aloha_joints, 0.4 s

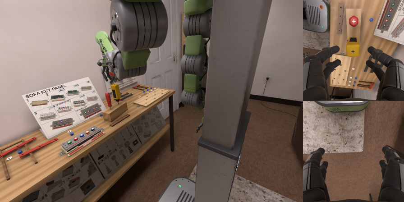R joints 94 -12 -2 79 158 77 65, 66 -423 609, 0 0 -100, 100 -1 0, 126, tips 18 -74 147, 18 74 147, -18 74 147, -18 -74 147. L joints -25 51 24 41 117 152 -29, 623 -57 1087, 1 -2 -100, 98 17 0, 63, tips 19 40 146, 18 -40 146, -18 -39 146, -18 40 146. Torso joints 761. Base. Camera -181 475 1330, 60 -68 -43, -78 -62 -9
[-0.432, 0.887, 0.414, 0.715, 2.045, 2.659, -0.500, 0.50, 0.019, 0.040, 0.146, 0.018, -0.040, 0.146, -0.018, -0.039, 0.146, -0.018, 0.040, 0.146, 1.639, -0.204, -0.036, 1.384, 2.762, 1.344, 1.131, 1.00, 0.018, -0.074, 0.147, 0.018, 0.074, 0.147, -0.018, 0.074, 0.147, -0.018, -0.074, 0.147, 0.761, 0.000, 0.000, 0.000]

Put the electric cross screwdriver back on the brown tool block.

[-0.433, 0.913, 0.625, 0.475, 2.039, 2.666, -0.507, 0.50, 0.019, 0.040, 0.146, 0.018, -0.040, 0.146, -0.018, -0.040, 0.146, -0.018, 0.041, 0.146, 1.638, -0.191, -0.060, 1.393, 2.762, 1.342, 1.133, 1.00, 0.018, -0.074, 0.147, 0.018, 0.074, 0.147, -0.018, 0.074, 0.147, -0.018, -0.074, 0.147, 0.762, 0.000, 0.000, 0.000]
